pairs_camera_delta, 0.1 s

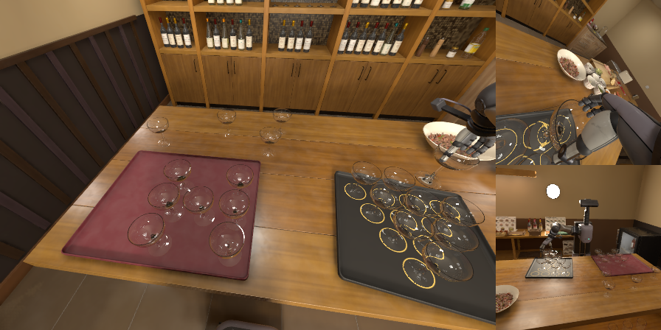R 545 -31 503, -1 69 72, 93 -26 27, 81, tips 10 -7 104, 18 89 103, 3 88 103, -12 84 102. Base. Camera 1499, 0 -69 -72

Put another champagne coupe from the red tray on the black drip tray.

position x=+30 y=+14 z=+28 rotation rx=+0.0 ry=+3.8 rz=+2.6 grip=-12 thumb thumb_x=-1 thumb_y=+11 thumb_z=+2 index index_x=+0 index_y=-4 index_z=+2 middle middle_x=+0 middle_y=-4 middle_z=+1 ring ring_x=+1 ring_y=-4 ring_z=+1 | base forward=+0 left=+0 turn_left=+0.0
